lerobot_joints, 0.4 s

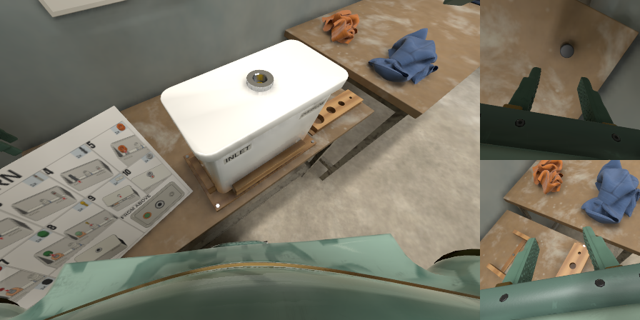R joints 105 71 -68 107 80 -96 -97, 618 -452 373, 76 -31 -57, -37 -93 1, 60. L joints 110 75 -106 64 126 -98 -32, 486 621 125, 0 0 -100, 77 64 0, 50. Torso joints 221. Base. Camera 183 -5 505, 47 -4 -88, -8 -100 0
{"right_j1.pos": 104.8, "right_j2.pos": 71.1, "right_j3.pos": -68.5, "right_j4.pos": 107.4, "right_j5.pos": 80.1, "right_j6.pos": -95.6, "right_j7.pos": -96.9, "right_grip.pos": 54, "left_j1.pos": 109.7, "left_j2.pos": 75.1, "left_j3.pos": -106.0, "left_j4.pos": 64.1, "left_j5.pos": 126.1, "left_j6.pos": -98.1, "left_j7.pos": -32.0, "left_grip.pos": 46, "t1.pos": 220.7, "forward.pos": 0.0, "left.pos": 0.0, "turn_left.pos": 0.0}

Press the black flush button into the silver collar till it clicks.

{"right_j1.pos": 104.8, "right_j2.pos": 71.1, "right_j3.pos": -68.5, "right_j4.pos": 107.4, "right_j5.pos": 80.1, "right_j6.pos": -95.6, "right_j7.pos": -96.9, "right_grip.pos": 54, "left_j1.pos": 100.2, "left_j2.pos": 71.2, "left_j3.pos": -105.7, "left_j4.pos": 55.1, "left_j5.pos": 125.9, "left_j6.pos": -87.7, "left_j7.pos": -40.0, "left_grip.pos": 46, "t1.pos": 220.7, "forward.pos": 0.1, "left.pos": -0.1, "turn_left.pos": 0.0}
